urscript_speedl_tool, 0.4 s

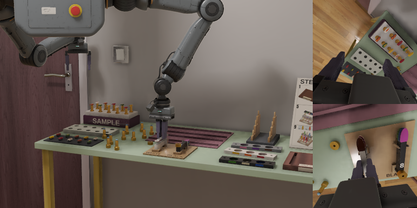R 24 527 2032, 0 100 -1, 92 0 -38, 12. L -384 299 2482, 0 100 0, 99 0 13, 94. Base. Camera 582, 0 19 98, 100 0 0

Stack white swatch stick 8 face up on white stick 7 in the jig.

speedl(in_tool([-0.002, 0.000, 0.023, 0.01, 0.02, 0.02]), a=5) # right
rq_move(234) # right
speedl(in_tool([0.000, 0.000, 0.000, 0.00, 0.00, 0.00]), a=5) # left
rq_move(0) # left
set_base([0.000, 0.000, 0.000])
